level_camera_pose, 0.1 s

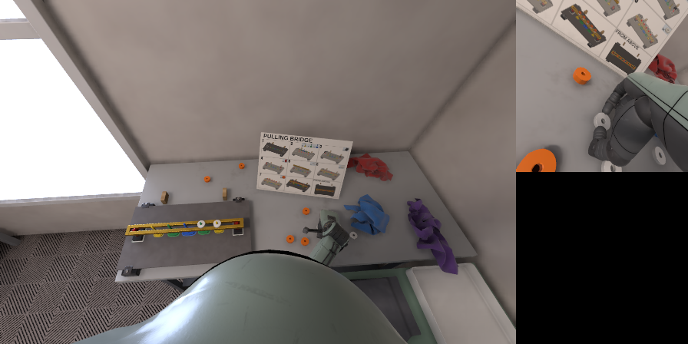R 291 950 395, 0 100 0, 32 0 95, 13, tips 22 33 128, 23 79 130, 8 52 81, -13 49 72. Base. Head 10 53. Camera 948, 0 80 61, 100 0 0
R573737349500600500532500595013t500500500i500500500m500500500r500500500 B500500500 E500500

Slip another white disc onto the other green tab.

R573735349500600500532500595010t500501499i500496499m500501497r500501499 E499500
